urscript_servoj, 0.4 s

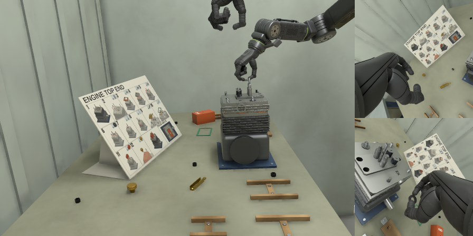R joints 47 42 -62 111 47 -62 21, 497 -86 980, 0 0 -100, 76 65 0, 7, tips 15 25 91, 15 50 91, 5 38 54, -9 35 48, -18 34 44. L joints 88 77 -77 132 67 -77 57, 453 270 1168, 0 0 -100, -100 0 0, 14, tips 14 -21 91, 14 -58 91, 5 -37 63, -8 -33 56, -18 -33 50. Torso joints 835. Base. Camera 226 1039 1184, 43 -86 -27, -90 -42 -8
servoj([0.8208, 0.7280, -1.0887, 1.9309, 0.8213, -1.0848, 0.3677]) # right
rq_move(233) # right
set_thumb([0.015, 0.025, 0.091]) # right
set_index([0.015, 0.050, 0.091]) # right
set_middle([0.005, 0.038, 0.054]) # right
set_ring([-0.009, 0.035, 0.048]) # right
set_little([-0.018, 0.034, 0.044]) # right
servoj([1.5299, 1.3467, -1.3355, 2.3061, 1.1619, -1.3470, 0.9877]) # left
rq_move(212) # left
set_thumb([0.014, -0.021, 0.091]) # left
set_index([0.014, -0.058, 0.091]) # left
set_middle([0.005, -0.037, 0.063]) # left
set_ring([-0.008, -0.033, 0.056]) # left
set_little([-0.018, -0.033, 0.050]) # left
set_torso([0.835])
set_base([0.000, 0.000, 0.0000])

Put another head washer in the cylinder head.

servoj([0.8055, 0.5643, -1.1374, 1.9842, 0.6098, -1.2321, 0.6207]) # right
rq_move(255) # right
set_thumb([0.015, 0.029, 0.089]) # right
set_index([0.016, 0.047, 0.090]) # right
set_middle([0.005, 0.037, 0.055]) # right
set_ring([-0.008, 0.034, 0.049]) # right
set_little([-0.017, 0.034, 0.044]) # right
rq_move(210) # left
set_middle([0.005, -0.036, 0.062]) # left
set_little([-0.018, -0.033, 0.049]) # left
set_base([0.000, 0.000, 0.0002])
